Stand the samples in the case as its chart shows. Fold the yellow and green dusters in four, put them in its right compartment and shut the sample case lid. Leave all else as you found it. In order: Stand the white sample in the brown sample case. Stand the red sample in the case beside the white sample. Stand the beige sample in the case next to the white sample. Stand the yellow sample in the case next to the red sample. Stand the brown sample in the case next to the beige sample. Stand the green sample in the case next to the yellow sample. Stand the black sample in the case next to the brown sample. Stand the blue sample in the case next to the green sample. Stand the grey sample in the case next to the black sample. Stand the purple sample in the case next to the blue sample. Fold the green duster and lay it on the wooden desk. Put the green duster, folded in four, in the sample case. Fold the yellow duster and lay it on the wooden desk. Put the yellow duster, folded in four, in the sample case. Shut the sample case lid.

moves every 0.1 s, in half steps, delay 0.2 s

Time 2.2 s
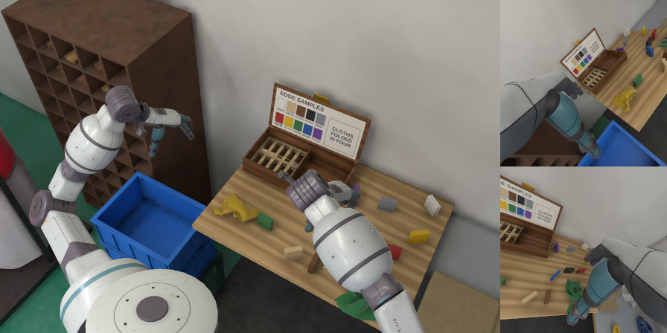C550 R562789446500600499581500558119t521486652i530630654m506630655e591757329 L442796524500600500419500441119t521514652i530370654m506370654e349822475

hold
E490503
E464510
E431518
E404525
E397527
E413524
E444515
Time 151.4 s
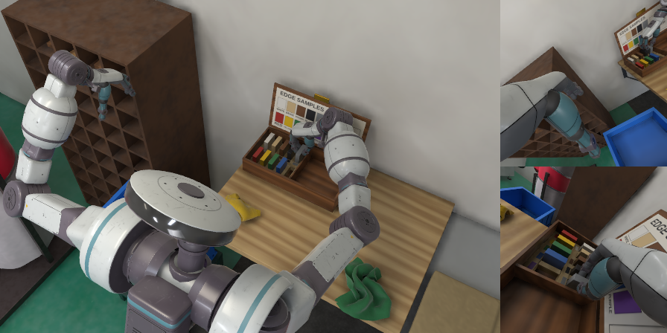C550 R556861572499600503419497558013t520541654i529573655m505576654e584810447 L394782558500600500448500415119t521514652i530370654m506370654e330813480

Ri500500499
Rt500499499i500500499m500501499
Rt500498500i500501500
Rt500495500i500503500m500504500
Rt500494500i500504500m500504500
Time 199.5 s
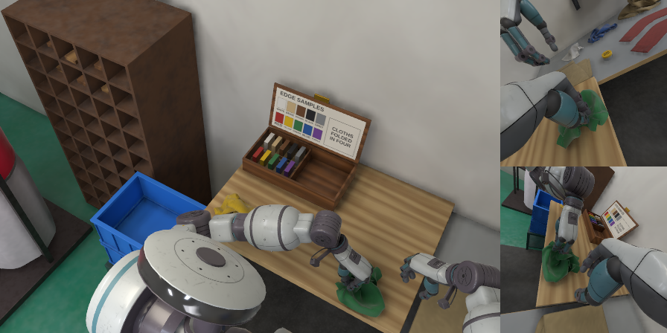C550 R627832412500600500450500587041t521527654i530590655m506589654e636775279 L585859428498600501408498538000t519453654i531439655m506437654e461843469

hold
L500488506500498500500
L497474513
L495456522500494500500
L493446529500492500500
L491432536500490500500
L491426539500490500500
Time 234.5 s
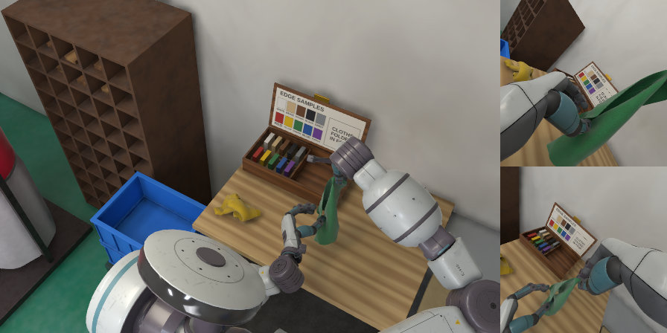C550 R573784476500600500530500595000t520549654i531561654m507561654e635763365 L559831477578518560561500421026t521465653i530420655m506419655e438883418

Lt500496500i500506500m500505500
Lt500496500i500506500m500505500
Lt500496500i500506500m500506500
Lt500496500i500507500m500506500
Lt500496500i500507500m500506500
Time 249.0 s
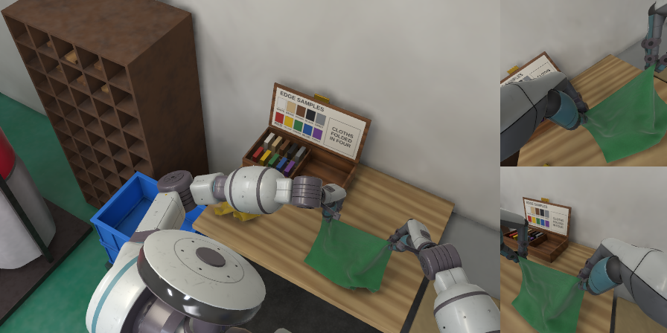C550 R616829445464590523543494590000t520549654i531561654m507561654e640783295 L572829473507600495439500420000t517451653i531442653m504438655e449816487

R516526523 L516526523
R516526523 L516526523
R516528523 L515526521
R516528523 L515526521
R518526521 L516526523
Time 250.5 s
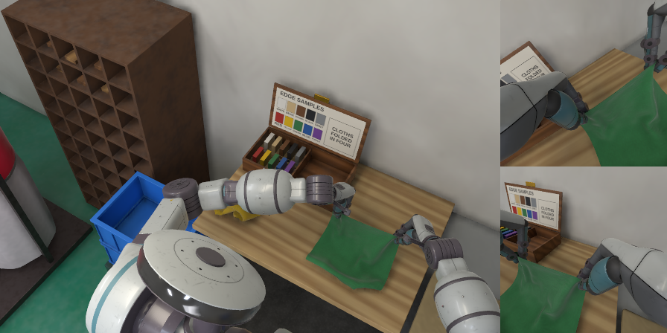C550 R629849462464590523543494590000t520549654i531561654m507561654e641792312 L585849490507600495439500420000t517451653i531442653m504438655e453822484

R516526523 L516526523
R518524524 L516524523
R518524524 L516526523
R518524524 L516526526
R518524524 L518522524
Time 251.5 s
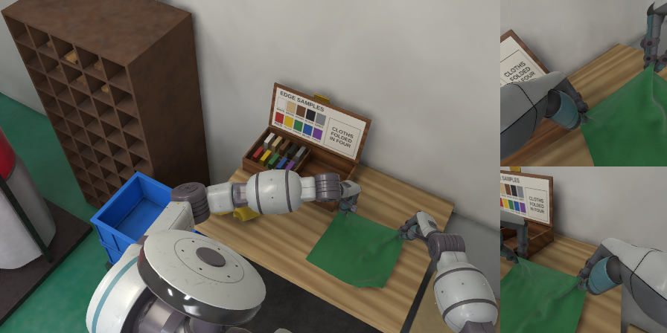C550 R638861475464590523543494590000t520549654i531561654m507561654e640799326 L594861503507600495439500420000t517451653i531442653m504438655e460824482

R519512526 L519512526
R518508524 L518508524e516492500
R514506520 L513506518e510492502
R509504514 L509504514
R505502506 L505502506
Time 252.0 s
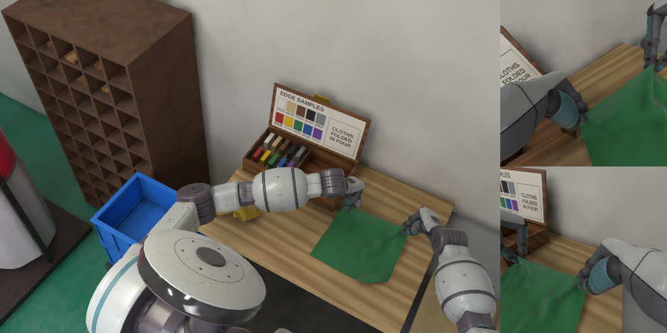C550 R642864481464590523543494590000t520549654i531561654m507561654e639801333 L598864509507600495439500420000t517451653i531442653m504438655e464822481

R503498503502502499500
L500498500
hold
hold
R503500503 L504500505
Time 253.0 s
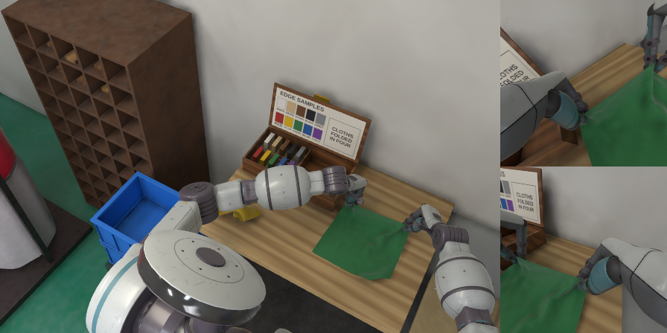C550 R645864485465591523543494590000t520549654i531561654m507561654e639802336 L601864512507600495439500420000t517451653i531442653m504438655e467821481

R519500523 L519502523
R521502522 L519502523
R522502523e496496529 L519500523
R519502523e496496529 L522500523
R521500524 L522500523
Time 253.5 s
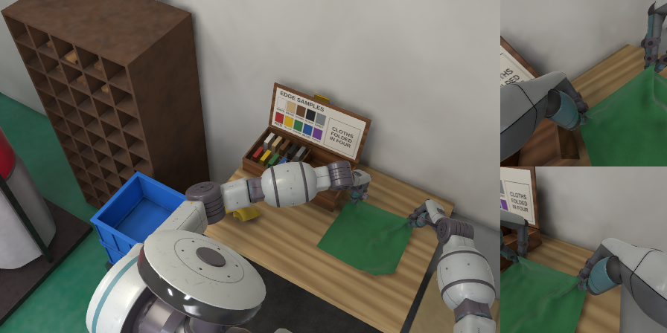C550 R650865490464590523542494591000t520549654i531561654m507561654e637803343 L606865518507600495439500421000t517451653i531442653m504438655e473820480

R518504521 L521502524
R521502522499500498500 L519502523
R521500522 L519500523502500499500
R520500520 L518500521
R518500519 L517500517
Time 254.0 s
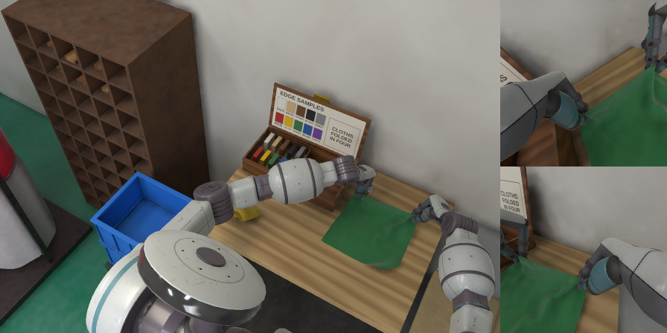C550 R655865496464591522542494591000t520549654i531561654m507561654e635804351 L611865524507600495439500421000t517451653i531442653m504438655e480817478

R513500515 L513500512
R509500511 L507500512
R504500505
L501500502
hold
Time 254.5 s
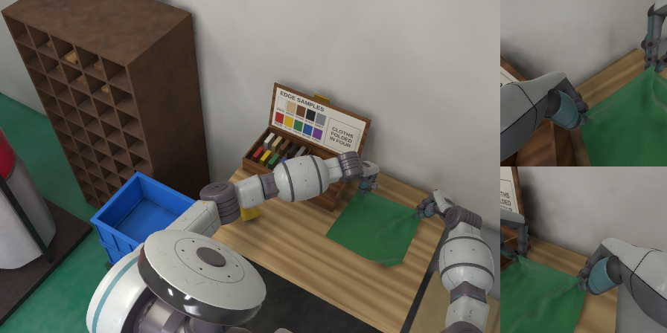C550 R658865500464591522542494591000t520549654i531561654m507561654e634805355 L614865528507600495439500421000t517451653i531442653m504438655e484816477

R500500500
hold
hold
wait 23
R504500505 L504500505e501490502
R505500509 L506502508
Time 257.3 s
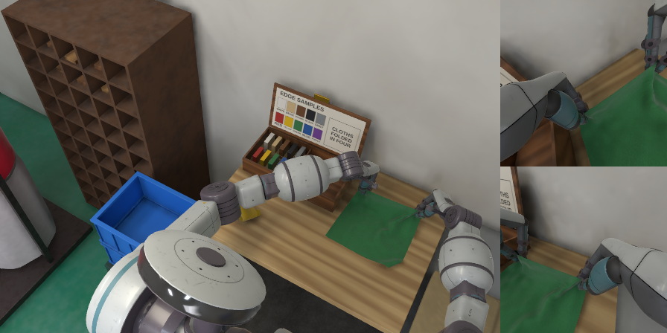C550 R658865500465591522542494591000t520549654i531561654m507561654e634805355 L614865528507600495439501421000t517451653i531442653m504438655e484816477

R510502515 L510500515
R513504518 L510504518
R513504525 L514502522
R515502527 L515502527
R515502524 L516502526
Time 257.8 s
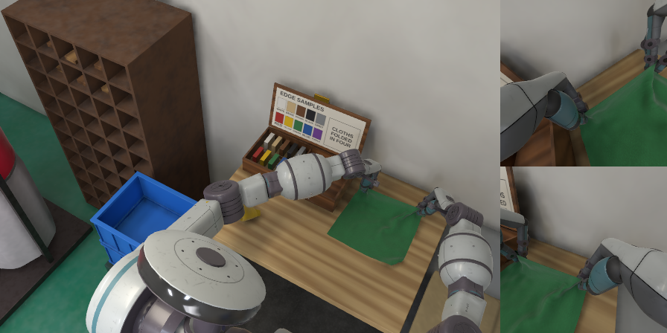C550 R661866503464591522542494591000t520549654i531561654m507561654e631805361 L617866531507600495439500421000t517451653i531442653m504438655e487813476

R514502522 L512502521
R510502518500502500500 L510502515
R507502512 L507500512
hold
L501500502502500499500
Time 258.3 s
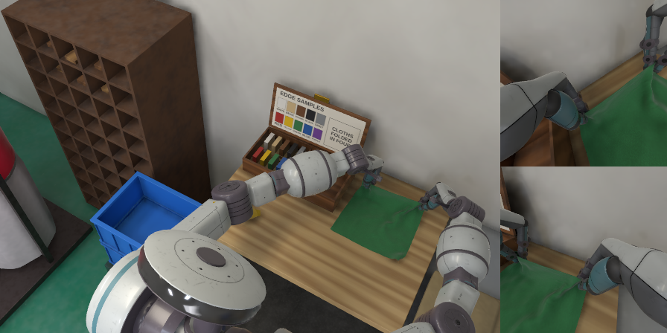C550 R664866509464591522542495590000t520549654i531561654m507561654e628805369 L620866536507600495439500421000t517451653i531442653m504438655e494811473

R500500500
hold
hold
hold
hold
hold
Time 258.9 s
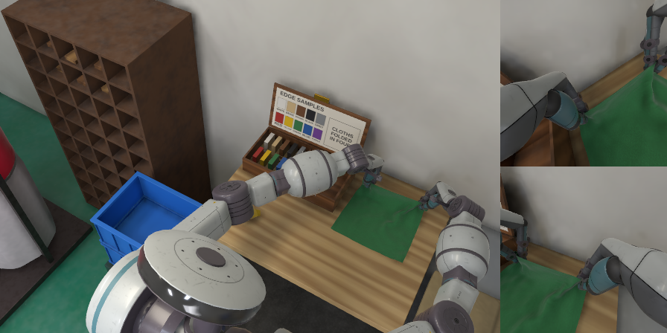C550 R664866509464591522543494590000t520549654i531561654m507561654e628805369 L620866536508600495439501421000t517451653i531442653m504438655e493811473

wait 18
R497498497503500500500 L497498497
R494494492 L494494492502500499500
R491492486503500497500 L490492488503500497500
R487488485505500496500e517494465 L487490485505498496500
R486488480507500496500e520494455 L485488479507500496500
R484484477507498496500 L482486479507500496500
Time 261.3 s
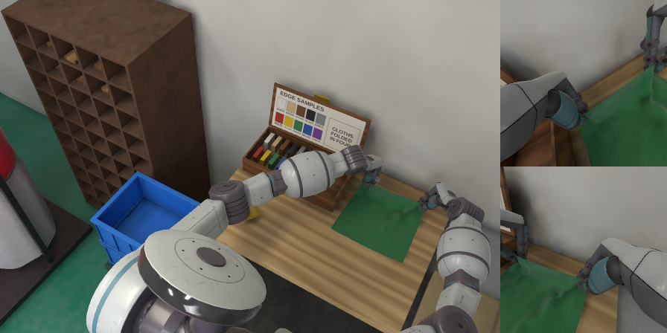C550 R662865507466591525543492590000t520549654i531561654m507561654e630805364 L619865534509600498439504420000t517451653i531442653m504438655e489813475

R482486476507498496500 L482486476506500495500
R481486477507500496500 L482486476505500496500
R481488477509500498500 L482488476505500496500
R482486476507500496500 L482488479507500496500e465506514
R482490476507500496500 L482490476507500496500
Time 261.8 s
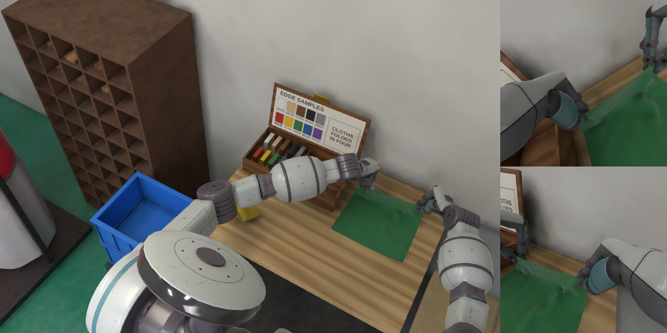C550 R659862502469590530542485590000t520549654i531561654m507561654e634804354 L615862529512599503440510421000t517451653i531442653m504438655e481816478

R482490476507500496500 L481490474507500496500
R481494474509500495500 L481492474505500496500
R480494473509498495500 L479496476506500495500
R478496474509498495500 L481496474506500495500
R481496474507500496500e508494462 L481498474507500496500
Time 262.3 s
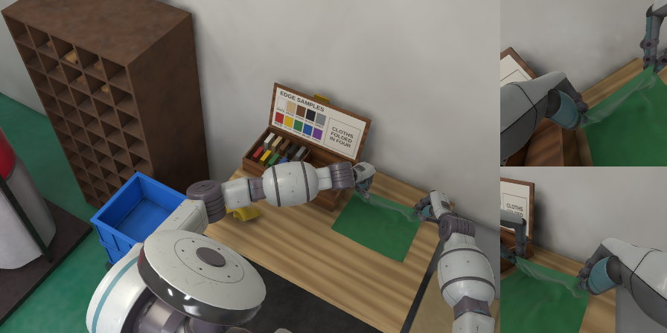C550 R654859495473589536541476588000t520548654i531560654m507561654e637804341 L610859523517598510441519422000t517451653i531442653m504438655e470820480

R479500476507500496500e506494464 L481498474507500496500
R481500474507500496500 L480502473509500495500
R478502474507498496500 L478502474508500494500
R481500474509500495500 L480504473506500495500
R481504474509500495500 L479504476507500496500
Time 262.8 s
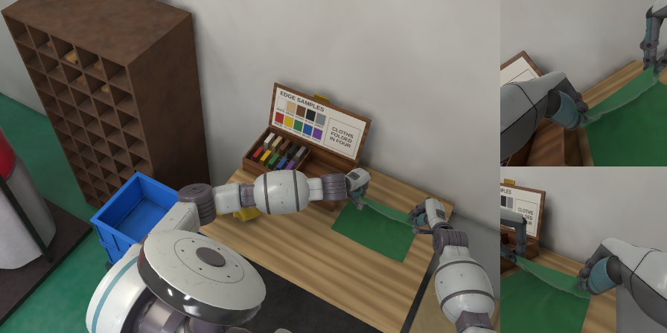C550 R649859490477588542540470586000t520548654i531560654m507561654e638803333 L605858517521596517441526423000t517451653i531442653m504438655e464823481

R481508474509500495500 L482506473507500496500e474514501
R481510474507498496500 L482510473509500495500e475514498
R482510476507498496500 L482512476509500495500
R482510476507500496500 L482510476506500495500
R479516476507500496500 L482512476506500495500
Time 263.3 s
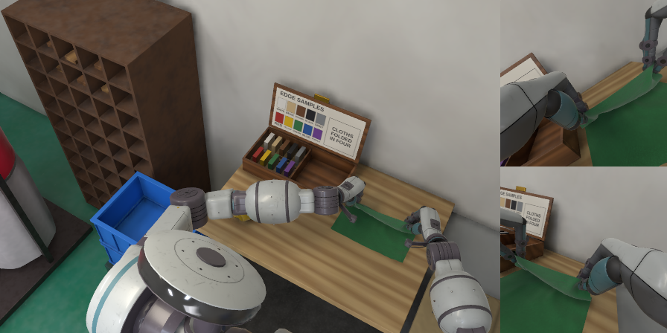C550 R645860483481585548538461584000t520548654i531560654m507561654e638806322 L600860510525594524443535426000t517451653i531442653m504438655e455829480

R482516476507500496500 L482516476506500495500
R485514479507500496500 L484516477507500496500
R485518479507500496500 L484520477506500498500
R485520479507500496500 L485520476506500498500e482516494
R486520478507500496500 L485520479506500498500
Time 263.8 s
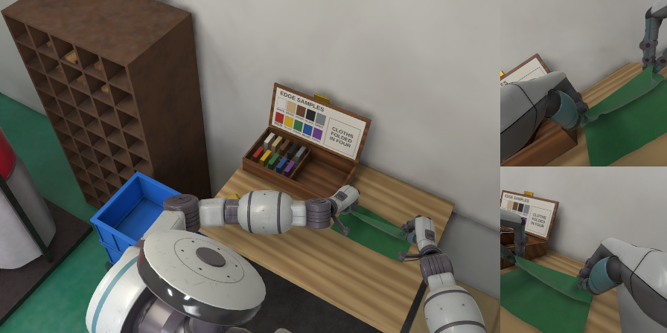C550 R640863477484583554537455581000t520548654i531560654m507561654e636813314 L596863504529591529444541428000t517451653i531442653m504438655e450834477

R485520479505500496500 L485520479506500495500
R485516482505500496500 L486518480506500495500
R487516485506500498500 L487516482505500496500
R490514488506498498500 L491512486503500497500
R494510490 L494508492
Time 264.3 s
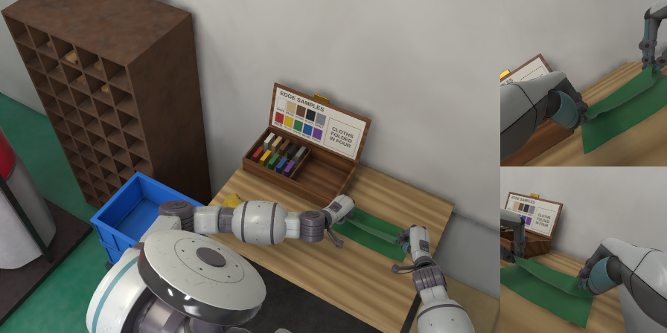C550 R637868472486581558535450579000t520548654i531560654m507561654e632821307 L592868499532589534446546430000t517451653i531442653m504438655e445839475

R498504494502500499500 L496506495503500500500
hold
hold
hold
hold
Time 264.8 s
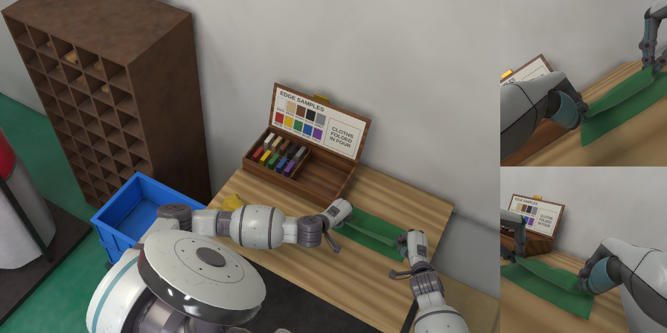C550 R636869471487580559535448578000t520548654i531560654m507561654e631823306 L591869498532588535446548431000t517451653i531442653m504438655e444840474

R499502498 L500502497
R496504495502500499500 L499504496502500499500
R494506492502500496500 L496506493505500496500
R493508488503502495500 L492508491506500495500
R491508486503502495500 L493508488506500495500e488508495
R490510485503502495500 L493510488506500495500
R493508488503502495500 L494510490506500495500
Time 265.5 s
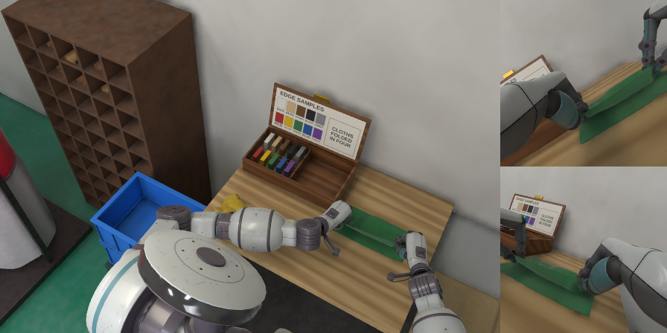C550 R635870469489579560534446577000t520548654i531560654m507561654e628828303 L591870497534586538447551432000t517451653i531442653m504438655e442842473

R491512489 L492512491505500496500
R494506492503500497500 L495506494506500498500
R496504493503500497500 L496504495
L500504497502500499500
hold
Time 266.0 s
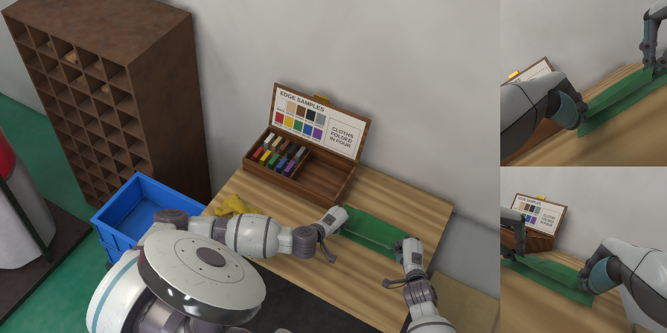C550 R633872467492578562533443576000t520548654i531560654m507561654e624833300 L589872495537583542449556435000t517451653i531442653m504438655e440845471

L500500500
hold
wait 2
Rt505530487i498483492m500493495 Lt508473489i498514493m502509495
Rt503513494i498498497m499503498 Lt506489495i499499499m502498498
Rt502496498i500510500m499513500 Lt505505500i499492500m501488500
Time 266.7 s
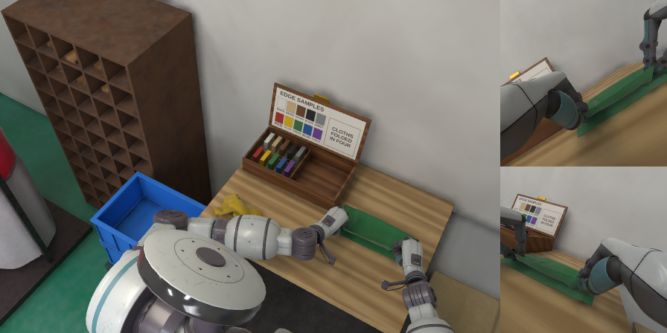C550 R633872466493578562533443575000t519548654i530561654m507561654e624833299 L589873494537583542449556435000t516451653i530442653m504438655e440845471

Rt503490500i502515501m499514501 Lt505511501i500482502m501487500
Rt503488501i502515500m500515501 Lt506513502i500480502m501488500
Ri501510500m500507500 Li500485501m500494500
Rt500497500i500503500m500502500 Lt501503500i500496500m500498500
Lt500502500
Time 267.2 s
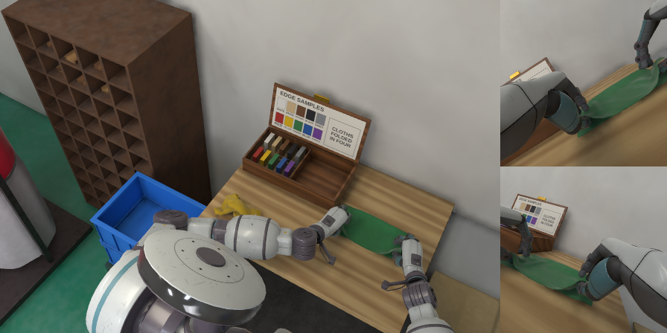C550 R633872466493578562533443575017t522540653i530577654m506577654e624833299 L589872495537583542449556435017t522460653i530423655m506423654e440845471

Li500503500
Ri500499500
hold
hold
Lt499502501
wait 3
R497500497 L497500497
R492498491e501496492 L495500491
R489498483 L489498483
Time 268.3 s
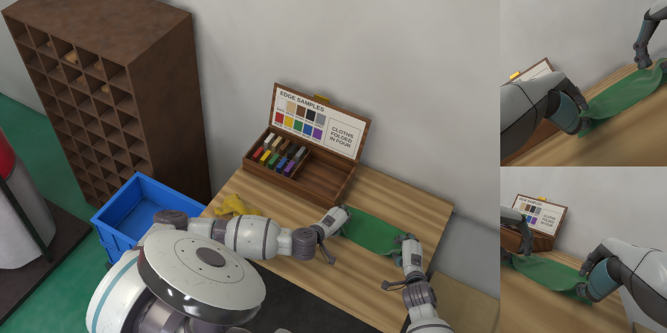C550 R633872466493578562533443575018t521538653i530577655m506577654e624833299 L589872494537583542449556435018t521461653i530423655m506422654e440845471

R488496479499500498500 L485496479502500499500
R484496474 L482494476e487502500
R482490473 L482492473t500501500
R482488473497500500500 L482486476500500503500t500499500
R489480475494500500500 L482480479498500504500
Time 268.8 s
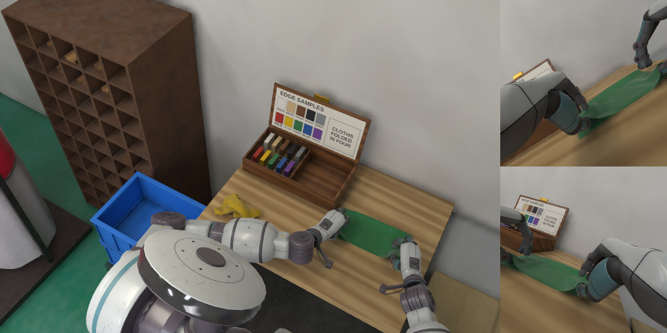C550 R630871461493578562532443576018t521538653i530577655m506577654e623833293 L586871490538582542449557435020t521462654i530423655m506422654e437846471

R492474478492500499500 L484472487495500504500
R493470482490500501500 L485472492491500505500
R497468487487500500500 L486468493491500505500
R500466487487500500500 L486466496492500506500e499476517
R501464486489500499500 L486468496492500506500e499476517
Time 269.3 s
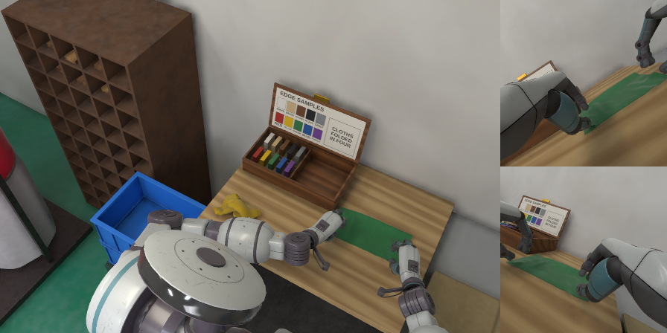C550 R627866456494582557532447579018t521538653i530577655m506577654e627824290 L581866485535585539447553433018t521461654i530423655m506422654e435844472

R498464486489500499500 L487466497492500506500e499476517
R497468487487500500500 L486468493491500505500e499482514
R498466488487500500500 L488466495493500504500e499482514
R500466487489498499500 L486468496493500504500
R501464489489498499500 L487466497494500505500
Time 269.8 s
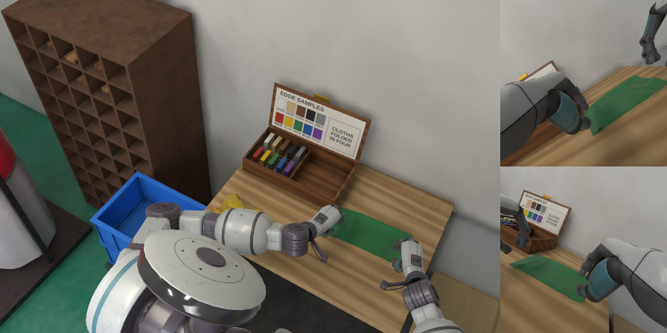C550 R627857452494587548533456584018t521538653i530577655m506577654e631813289 L578858484532589533445546430018t521461654i530423655m506422654e435839476

R501468489490500501500 L487470497492500506500
R499474490490500501500 L489474496494500505500
R501480492493500501500 L492478496495500504500
R499484496494500500500 L495484497497500503500
R497492497 L497492500
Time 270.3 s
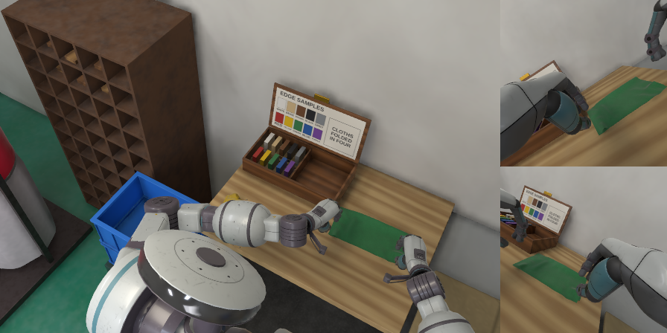C550 R627850449495591540532463587018t521538653i530577655m506577654e634806289 L575850483528592528444540428018t521461654i530423655m506422654e435835478

hold
hold
hold
R502502506499494498500t500496500i500504500m500504500 L504500499498506501500t500502500i500497500m500498500
R504502515497488497500t500493500i500508500m500508500 L507502499500512503500t500506500i500494500m500494500
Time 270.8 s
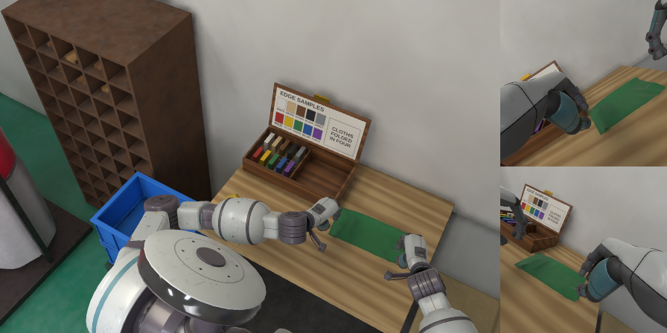C550 R627848448495592539532465588018t521538653i530577655m506577654e634805289 L574849482528592527443539427018t521461654i530423655m506422654e435835479

R505504525496482495500t500490500i500510500m500510500 L511502501500518506500t500509500i500491500m500491500e493476514
R506504532493476495500 L514504501499524508500t500509500i500491500m500491500
R508504538492470494500 L518502503498530510500
R509504542492468494500 L521506500498532510500
R509506545494466492500 L521506500498534510500
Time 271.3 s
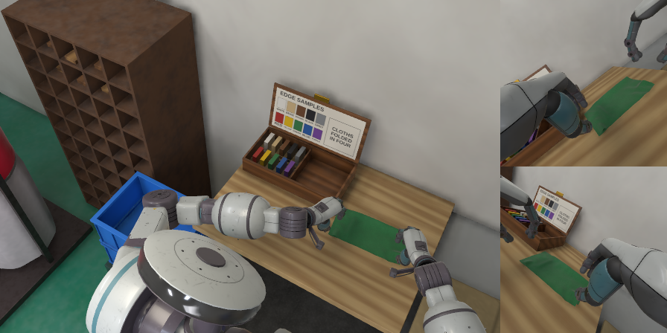C550 R628849453493594534518467593038t521529653i530587655m506587654e636805294 L577849482526594523432535436037t521470654i530413655m506413654e434831481

R509506545492466491500e508504566 L521504500498536510500
R509506545492464491500 L521504500498536510500
R506504545492464491500 L521504500498536510500
R506506545491466492500 L521506500496536511500
R508506543491466492500 L523504502496536511500e517452520
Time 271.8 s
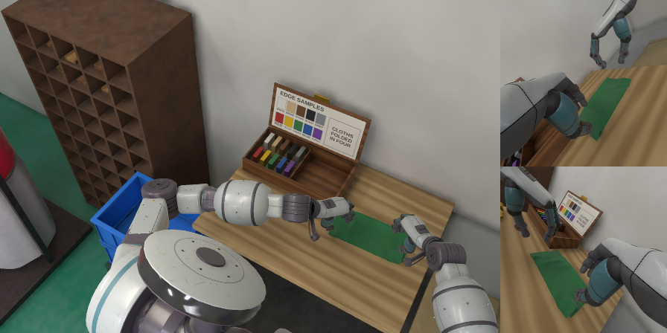C550 R630851465490596525483474595039t521528653i530588655m506588654e638807314 L582851482522596515411526462040t521472654i530412655m506411654e435821486

R506504545492466491500 L523504499498534510500e521452519
R506506545492464491500 L523504499498534510500e526458515
R505508543491466489500 L521506498498536510500
R504508541491466489500 L521506500499536511500
R498510541489466491500 L521508500497534513500
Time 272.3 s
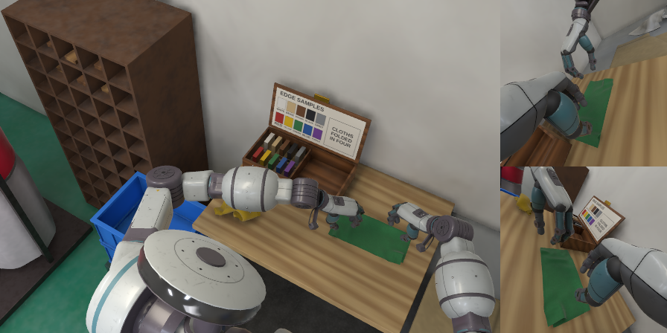C550 R631852475491598515453483587039t521528653i530588655m506588654e636810335 L588853481516598508402516490040t521472654i530412655m506411654e440810490

R494512542491466492500 L524508498496534511500
R487518547492466491500 L533514496498534510500
R480526554492466491500 L545522494498534510500
R470532557492466491500e467490604 L553530489499534511500
R464538554491468489500 L556536489499534511500
